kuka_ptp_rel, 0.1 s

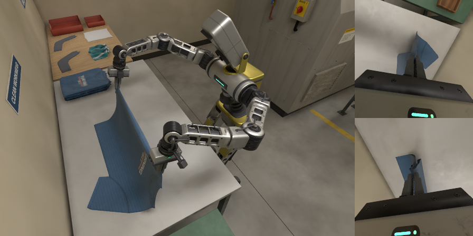R joints 117 42 -113 63 -76 78 109, 601 -335 257, 29 0 -96, -96 0 -29, 5. L joints 106 40 -94 65 91 -86 -65, 604 296 256, 29 0 -96, 96 0 29, 4. Torso joints 376. Base. Camera 727 698 973, -32 -63 -71, -89 46 -1

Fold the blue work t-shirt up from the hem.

R: PTP_REL {A1 0.06, A2 -0.10, A3 0.06, A4 -0.35, A5 0.08, A6 0.21, A7 -0.25}
R: GRIP(0.0)
L: PTP_REL {A1 -0.06, A2 -0.13, A3 0.19, A4 -0.52, A5 0.14, A6 0.09, A7 -0.38}
L: GRIP(0.0)
